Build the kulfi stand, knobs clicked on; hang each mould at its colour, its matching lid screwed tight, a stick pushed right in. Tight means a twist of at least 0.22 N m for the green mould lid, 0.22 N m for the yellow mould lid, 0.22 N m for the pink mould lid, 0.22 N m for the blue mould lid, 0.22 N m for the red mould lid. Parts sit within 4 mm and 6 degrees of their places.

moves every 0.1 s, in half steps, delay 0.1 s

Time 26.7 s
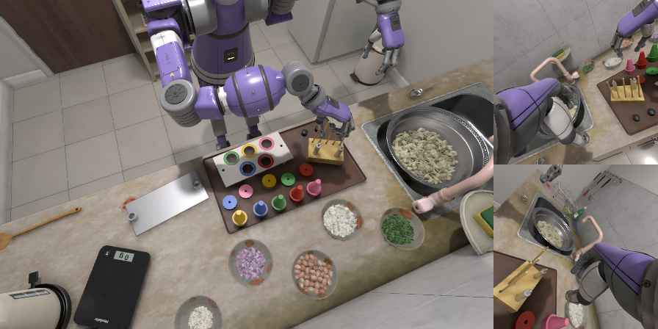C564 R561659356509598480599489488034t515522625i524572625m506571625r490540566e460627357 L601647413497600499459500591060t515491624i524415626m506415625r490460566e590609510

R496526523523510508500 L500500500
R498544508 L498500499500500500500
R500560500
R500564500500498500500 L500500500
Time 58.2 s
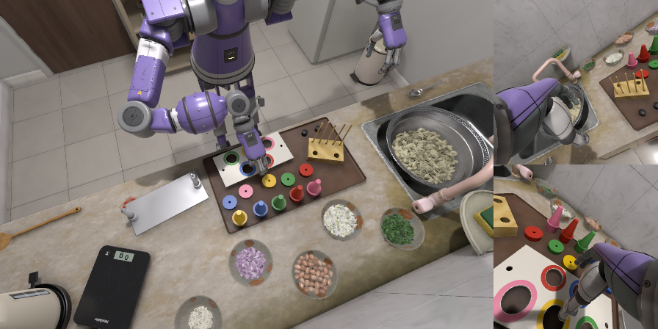C564 R506697352500600500542500409091t515493625i524600625m506600625r490540566e420650361 L602647414500600500460500592060t515491624i524415626m506415625r490460566e590608510

R498528499t500503500m500495500e501506503
R498530499499500502500t500503500i500496500m500495500
R500530500t500503500i500495500m500495500
R500520500t500503500m500495500
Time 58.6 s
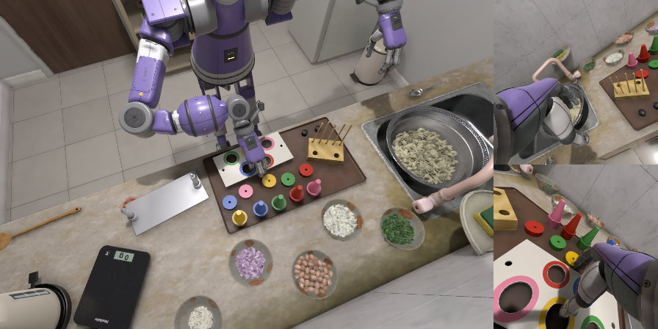C564 R506703352500600500542500409082t515497625i523594625m506594625r490540566e420652362 L602647414500600500460500592060t515491624i524415626m506415625r490460566e590608510

Rt500503500i500495500m500495500
Rt500503500i500495500m500495500
R500500500i500495500m500495500
Rt500499500i501500500m500499500
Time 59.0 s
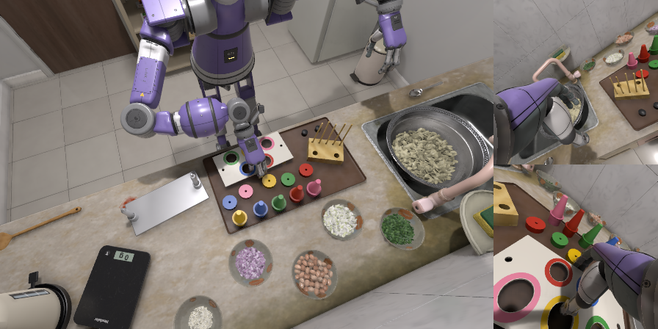C564 R506705352500600500542500409073t515500625i523588625m506588625r490540566e420653362 L602647414500600500460500592060t515491624i524415626m506415625r490460566e590608510

Rt500507501i500498500m500498500r500500499
Rt501515501i500495500m500495499r500500497
Rt501519500i499492500m500493499
Rt501517500m500492499r500500497
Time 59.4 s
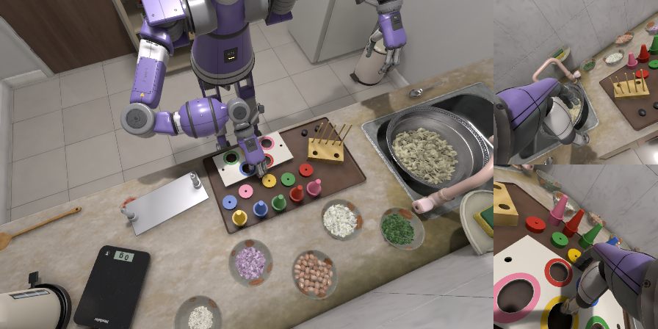C564 R506705352500600500542500409071t515501625i524587625m506587625r490540564e420653362 L602647414500600500460500592060t515491624i524415626m506415625r490460566e590608510

Rt500517500i499491500m500491499r500500497
hold
Rr500500497
hold
R500492500r500501497
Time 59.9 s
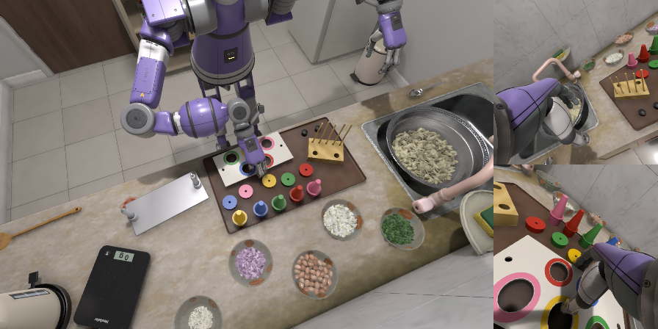C564 R506705352500600500542500409070t515502625i524587625m506587625r490540560e420653362 L602647414500600500460500592060t515491624i524415626m506415625r490460566e590608510

R498482499
R491466495
R482452492r500501499
R466438483
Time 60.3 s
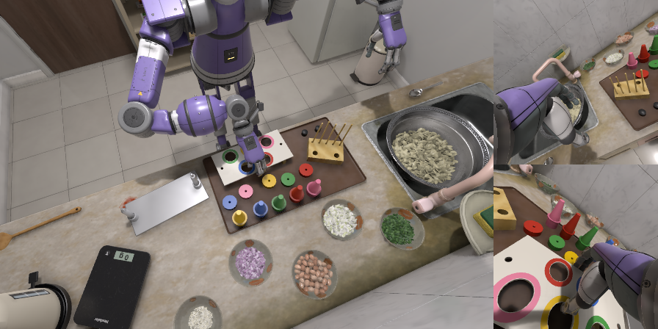C564 R505700352500600500542500409070t515502625i524587625m506587625r490541557e419652362 L602647413500600500460500592060t515491624i524415626m506415625r490460566e590608510

R452432475500498500500e447450500
R438428467i500491500r500501499e432442507
R429426464500498500500
R423430461
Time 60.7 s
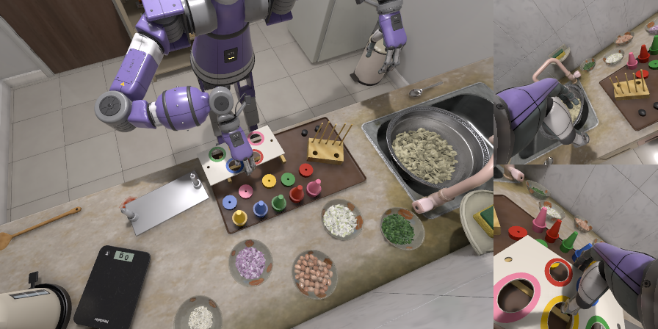C564 R493685346500600499543499410070t515502625i524587625m506587625r490543556e409642362 L602647413500600500460500592060t515491624i524415626m506415625r490460566e590608510

R422442460502496501500
R416456457
R411470454500498500500
R410486453500498500500
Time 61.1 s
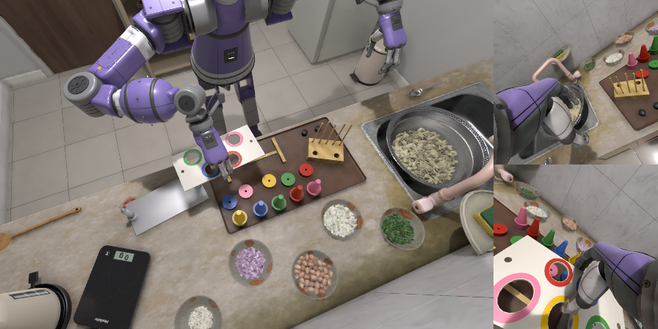C564 R476674337500600500545500411070t515502625i524587625m506587625r490543556e392633370 L602647413500600500460500592060t515491624i524415626m506415625r490460566e590608510

R404498450500498500500
R402506450
R403512451499498502500
R404518450
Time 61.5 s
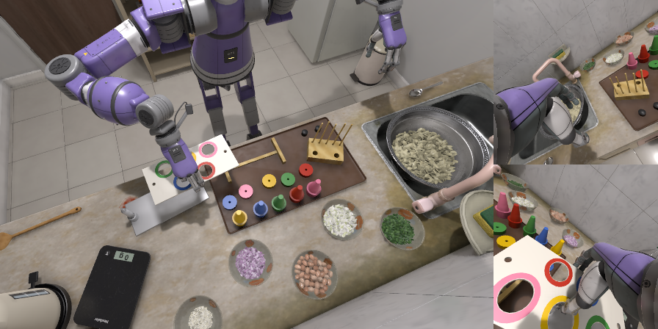C564 R455674326500600500547500412070t515502625i524587625m506587625r490543556e378629382 L602647414500600500460500592060t515491624i524415626m506415625r490460566e590608510

R406522451500498500500
R415524456500498500500
R427520463
R449514476
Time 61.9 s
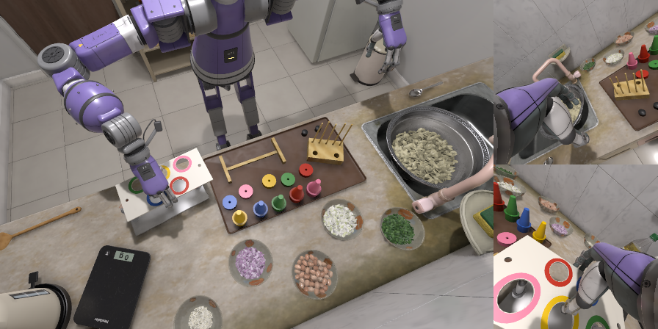C564 R436679316500600500548500412070t515502625i524587625m506587625r490543556e372627390 L602647414500600500460500592060t515491624i524415626m506415625r490460566e590608510

R470510485
hold
R497500498
hold
